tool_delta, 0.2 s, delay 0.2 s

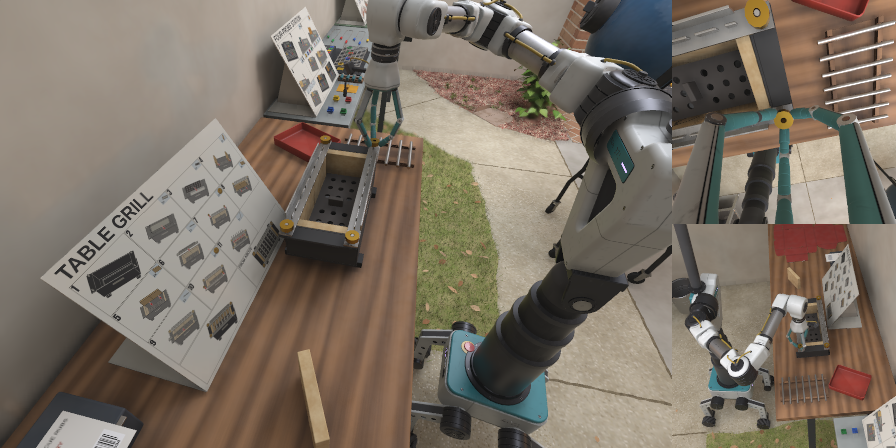R 114 458 778, 1 100 -1, 82 0 57, 20, tips 0 -17 199, 14 8 199, -14 9 199. Base. Camera 1462, 2 70 71, 100 -3 0

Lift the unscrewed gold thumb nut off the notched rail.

R526473479500500539485t500520494i479482489m521485490
